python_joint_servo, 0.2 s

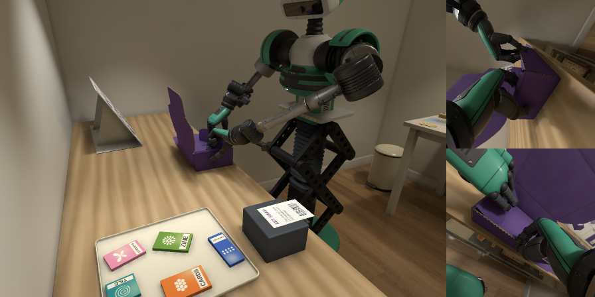R joints 29 31 -49 123 15 -94 54, 407 -69 60, -10 0 -99, 99 2 -10, 0, tips 15 42 123, 20 54 125, 5 53 123, -12 52 121, -28 52 109. L joints 93 46 -124 100 17 14 17, 493 40 56, 54 -35 -77, 23 94 -26, 43, tips 14 -18 124, 24 -78 125, 6 -75 125, -10 -41 64, -22 -39 58. Torso joints 294. Base. Camera 857 893 475, -40 -83 -39, -90 43 1
right.servo_j([0.506, 0.542, -0.847, 2.154, 0.266, -1.646, 0.951])
right.gripper.move(0.000)
right.move_thumb(0.015, 0.042, 0.123)
right.move_index(0.020, 0.054, 0.125)
right.move_middle(0.005, 0.053, 0.123)
right.move_ring(-0.012, 0.052, 0.121)
right.move_little(-0.028, 0.052, 0.109)
left.servo_j([1.624, 0.804, -2.161, 1.745, 0.297, 0.245, 0.291])
left.gripper.move(0.043)
left.move_thumb(0.014, -0.018, 0.124)
left.move_index(0.024, -0.078, 0.125)
left.move_middle(0.006, -0.075, 0.125)
left.move_ring(-0.010, -0.041, 0.064)
left.move_little(-0.022, -0.039, 0.058)
torso.move(0.294)
base.move(0.000, 0.000, 0.000)

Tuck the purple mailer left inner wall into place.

right.servo_j([0.502, 0.541, -0.849, 2.146, 0.267, -1.643, 0.953])
right.move_thumb(0.019, 0.078, 0.102)
right.move_index(0.019, 0.029, 0.112)
right.move_middle(0.005, 0.046, 0.120)
right.move_ring(-0.011, 0.047, 0.119)
left.servo_j([1.580, 0.817, -2.105, 1.806, 0.279, 0.068, 0.235])
left.gripper.move(0.024)
left.move_thumb(0.016, -0.025, 0.123)
left.move_index(0.024, -0.073, 0.125)
left.move_middle(0.006, -0.072, 0.124)
left.move_little(-0.022, -0.039, 0.057)
